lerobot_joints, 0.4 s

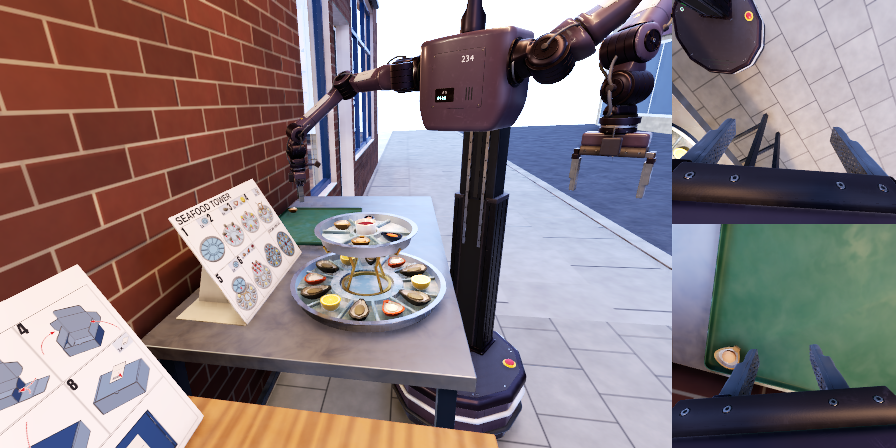R joints 84 96 -126 74 -50 11 104, 239 -660 98, 0 0 -100, 53 85 0, 58. L joints 25 134 -54 143 -47 9 117, 213 411 279, 0 0 -100, 0 100 0, 110. Torso joints 847. Base. Camera 1156 541 482, -65 -69 -33, -72 69 -5
{"right_j1.pos": 84.5, "right_j2.pos": 96.1, "right_j3.pos": -125.9, "right_j4.pos": 74.0, "right_j5.pos": -50.0, "right_j6.pos": 11.0, "right_j7.pos": 103.5, "right_grip.pos": 53, "left_j1.pos": 25.3, "left_j2.pos": 133.6, "left_j3.pos": -54.5, "left_j4.pos": 143.0, "left_j5.pos": -47.4, "left_j6.pos": 8.6, "left_j7.pos": 116.6, "left_grip.pos": 100, "t1.pos": 847.3, "forward.pos": 0.0, "left.pos": 0.0, "turn_left.pos": 0.0}

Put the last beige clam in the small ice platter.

{"right_j1.pos": 74.0, "right_j2.pos": 87.0, "right_j3.pos": -132.4, "right_j4.pos": 53.9, "right_j5.pos": -36.9, "right_j6.pos": 29.2, "right_j7.pos": 117.4, "right_grip.pos": 53, "left_j1.pos": 25.3, "left_j2.pos": 133.5, "left_j3.pos": -54.6, "left_j4.pos": 143.0, "left_j5.pos": -47.4, "left_j6.pos": 8.5, "left_j7.pos": 116.6, "left_grip.pos": 100, "t1.pos": 847.4, "forward.pos": 0.0, "left.pos": 0.0, "turn_left.pos": 0.0}
